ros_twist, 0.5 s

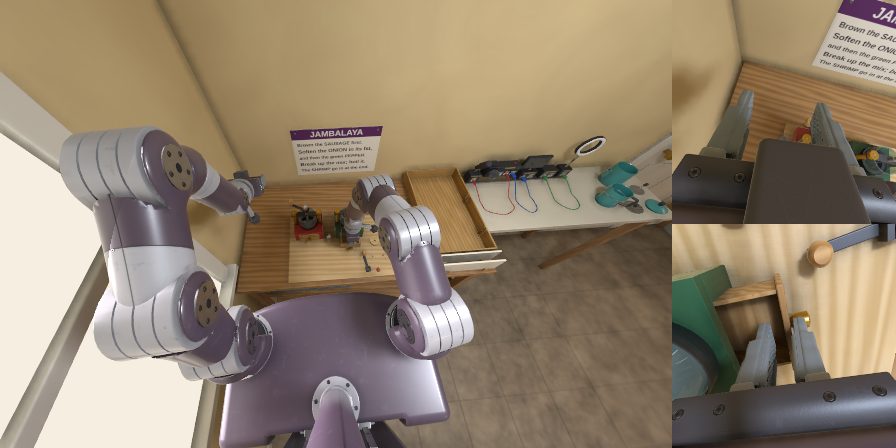R 467 -120 935, 0 0 -100, -100 3 0, 20. L 536 216 1297, 82 5 -57, 6 -100 0, 60. Base. Camera 12 -6 1842, 52 -5 -85, -10 -100 0

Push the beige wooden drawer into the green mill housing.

right_twist: {linear: {x: -0.027, y: 0.000, z: 0.040}, angular: {x: 0.00, y: 0.00, z: -0.60}}
right_gripper: {position: 0.013}
left_twist: {linear: {x: 0.000, y: 0.000, z: 0.000}, angular: {x: 0.00, y: 0.00, z: 0.00}}
left_gripper: {position: 0.060}
cmd_vel: {linear: {x: 0.000, y: 0.000}, angular: {z: 0.000}}
